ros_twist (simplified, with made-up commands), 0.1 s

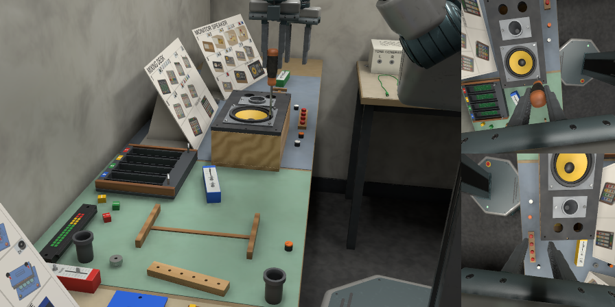R 464 -250 1031, 0 0 -100, 100 0 0, 46. L 463 35 1088, 0 0 -100, -98 -20 0, 29. Base. Camera 97 1354 1451, 31 -85 -42, -94 -35 1

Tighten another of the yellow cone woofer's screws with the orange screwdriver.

right_twist: {linear: {x: 0.000, y: 0.000, z: 0.000}, angular: {x: 0.00, y: 0.00, z: 0.00}}
right_gripper: {position: 0.046}
left_twist: {linear: {x: 0.002, y: 0.004, z: -0.030}, angular: {x: 0.00, y: 0.00, z: 0.00}}
left_gripper: {position: 0.000}
cmd_vel: {linear: {x: 0.000, y: 0.000}, angular: {z: 0.00}}
